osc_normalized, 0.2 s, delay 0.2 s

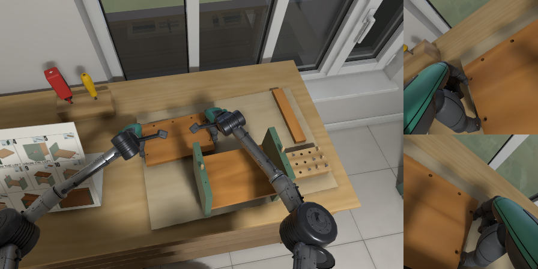R 673 -99 30, -3 8 -100, 96 28 -1, 42, tips 9 8 124, 12 86 125, 6 43 74, -10 40 66, -21 39 59. L 605 132 28, 1 -8 -100, -95 -32 1, 43, tips 8 -8 124, 12 -88 125, 6 -43 74, -10 -40 66, -22 -39 60. Base. Camera 163 -87 880, 50 2 -87, 4 -100 1

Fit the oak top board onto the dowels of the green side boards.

[0.000, 0.003, 0.023, 0.000, 0.000, 0.000, 0.06, 0.006, -0.001, 0.002, 0.000, 0.000, 0.000, 0.000, 0.000, 0.000, 0.000, 0.000, 0.000, 0.000, 0.000, 0.000, -0.005, 0.001, 0.025, 0.000, 0.000, 0.000, 0.10, 0.007, 0.000, -0.002, 0.002, 0.008, 0.001, 0.002, 0.000, -0.006, 0.000, 0.000, 0.000, 0.000, 0.000, 0.000, 0.000, 0.000, 0.000]
